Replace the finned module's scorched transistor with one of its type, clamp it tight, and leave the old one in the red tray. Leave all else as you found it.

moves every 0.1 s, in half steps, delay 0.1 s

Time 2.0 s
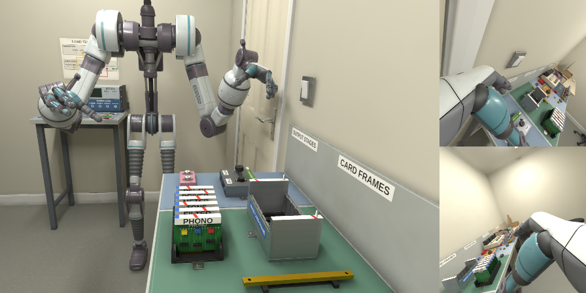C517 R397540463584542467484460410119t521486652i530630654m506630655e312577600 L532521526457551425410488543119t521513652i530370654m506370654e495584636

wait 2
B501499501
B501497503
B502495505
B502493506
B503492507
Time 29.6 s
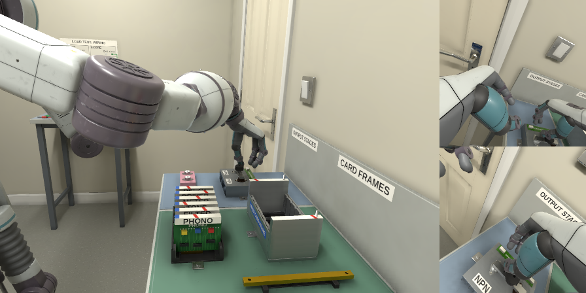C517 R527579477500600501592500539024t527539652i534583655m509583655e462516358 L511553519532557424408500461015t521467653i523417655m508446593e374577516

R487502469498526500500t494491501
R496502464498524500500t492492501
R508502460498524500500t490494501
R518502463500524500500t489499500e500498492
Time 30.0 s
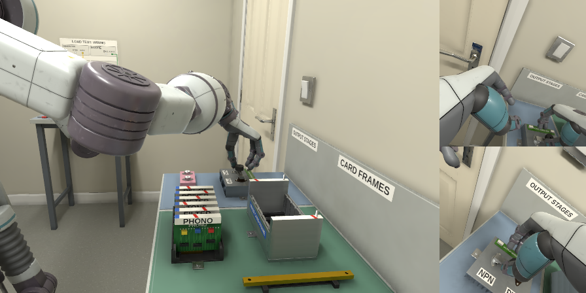C517 R524579472500600500598500522035t528527654i534583655m509583655e461518356 L511553519532557424408500461015t521467653i523417655m508446593e374577516

R525502469500524500500t491504499
R531500479498524500500t494508499
R530500493498524500500t498509499
R528500505498524500500t501507499
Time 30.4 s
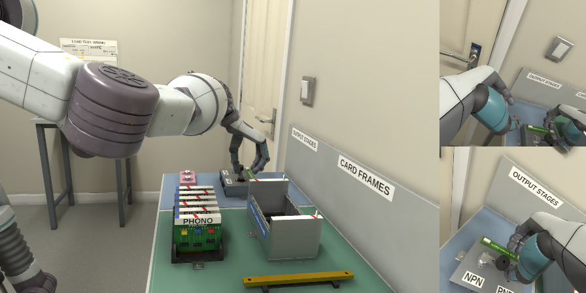C517 R529579466499600500600501505034t516529654i534583655m509583655e461518357 L511553518532557424408500461015t521467653i523417655m508446593e374577516

R531498515500524500500t503505499
R533498525500526498500t505504499
R512500541500526498500t506502500
R484500547498524498500t504499501e499500566
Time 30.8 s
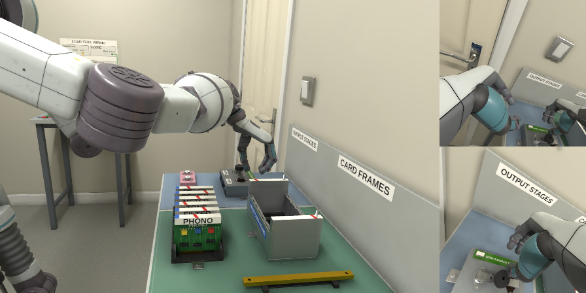C517 R535579470499600501599501487027t519535652i534583655m509583655e462519368 L511553518532557424408500461015t521467653i523417655m508446593e374577516

R456500536498524500500t502497501e496504546
R443498514498524500500
R443500483500526500500
R452500464500524500500
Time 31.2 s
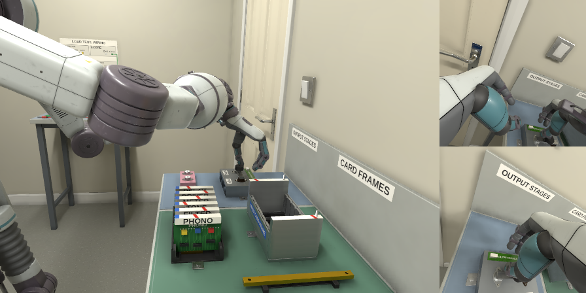C517 R525579475500600501595500468030t521533653i534583655m509583655e460521373 L511553519532557424408500461015t521467653i523417655m508446593e374577516

R473500469
R491500488498506500500
hold
R500502502498500502500
